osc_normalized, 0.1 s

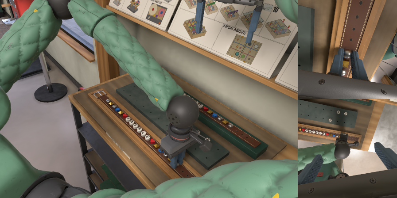R 509 -389 460, 0 0 -100, 0 -100 0, 110. L 423 -340 49, 0 0 -100, -92 40 0, 17. Camera -80 -501 683, 71 37 -59, 47 -88 1

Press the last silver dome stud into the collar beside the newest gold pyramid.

[0.000, 0.000, 0.000, 0.000, 0.000, 0.000, -1.00, 0.000, 0.000, -0.010, 0.000, 0.000, 0.000, 1.00]
